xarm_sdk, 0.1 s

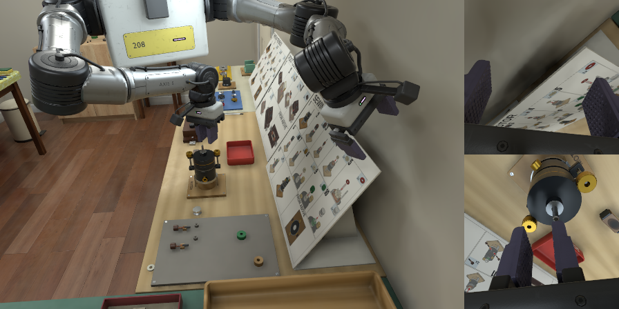R 317 50 983, 1 2 -100, -78 -63 -2, 23. L 702 253 1131, 11 60 -79, 21 -79 -57, 94. Base. Camera 1088 -167 1415, -79 30 -53, 38 92 -5
right.set_servo_cartesian([317.2, 50.1, 982.8, -178.9, 0.4, -51.3])
right.set_gripper_position(212)
left.set_servo_cartesian([701.5, 253.5, 1131.0, -144.0, -12.6, 6.1])
left.set_gripper_position(850)
base.move(0.0, 0.0, 0.0)

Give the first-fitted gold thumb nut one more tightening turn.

right.set_servo_cartesian([319.5, 56.5, 983.8, -179.2, 0.1, -30.8])
left.set_servo_cartesian([701.6, 253.5, 1131.2, -144.0, -12.6, 6.1])
base.move(-0.2, 0.1, 0.0)
